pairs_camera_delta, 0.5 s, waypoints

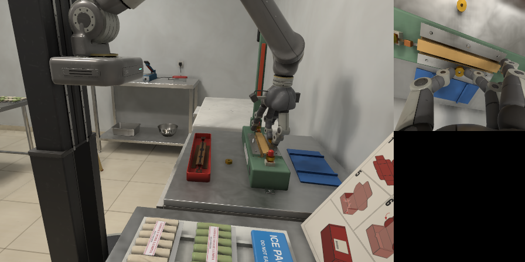R 257 19 823, -4 92 38, -16 -38 91, 19, tips 0 -22 176, 30 99 175, 0 20 178, -30 107 171. Base. Camera 366, 3 -95 -32

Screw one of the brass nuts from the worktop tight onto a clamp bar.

position x=-1 y=-5 z=+0 rotation rx=-3.8 ry=+39.4 rz=+13.5 thumb thumb_x=+0 thumb_y=+1 thumb_z=-1 index index_x=+0 index_y=+26 index_z=-18 middle middle_x=+0 middle_y=-1 middle_z=+0 ring ring_x=+0 ring_y=+17 ring_z=-13 | base forward=+0 left=+0 turn_left=+0.0
